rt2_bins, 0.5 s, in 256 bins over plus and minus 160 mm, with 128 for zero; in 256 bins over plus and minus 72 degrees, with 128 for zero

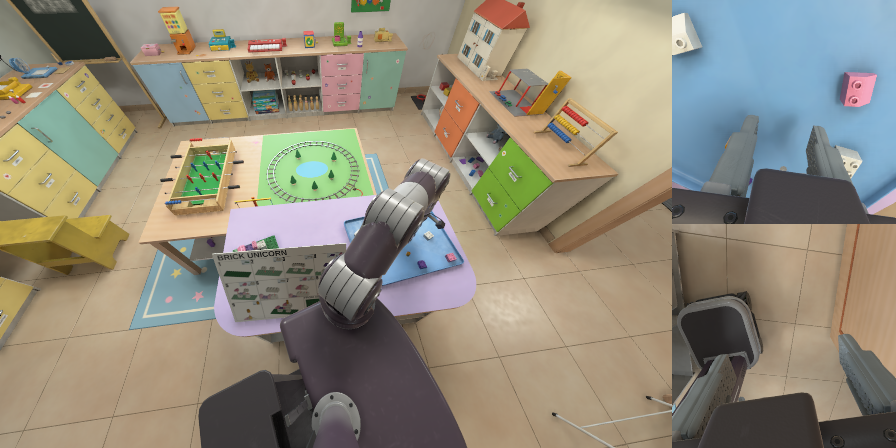R 323 -432 1031, 0 0 -100, 0 -100 0, 94. L 479 399 854, -2 0 -100, 97 26 -2, 45. Base. Head 65 56. Camera -27 65 1674, 24 51 -83, 91 -42 0

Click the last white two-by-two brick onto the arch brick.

0 128 128 128 128 128 128 0 202 104 115 129 126 117 132 128 128 128 128 128
